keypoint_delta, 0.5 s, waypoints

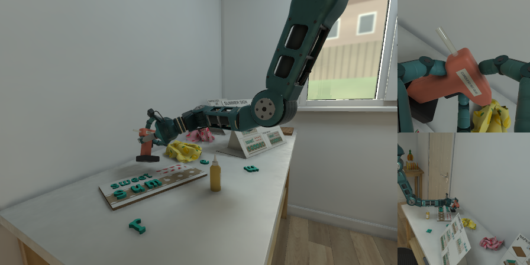R -210 145 731, -81 28 52, 48 -19 86, 49, tips 0 -31 139, 27 16 140, -31 18 146. Base. Camera 287, -1 19 98, 100 3 0

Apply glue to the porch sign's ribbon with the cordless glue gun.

R502541528510449546502427502t500505498i497494498m503492498 B500500500
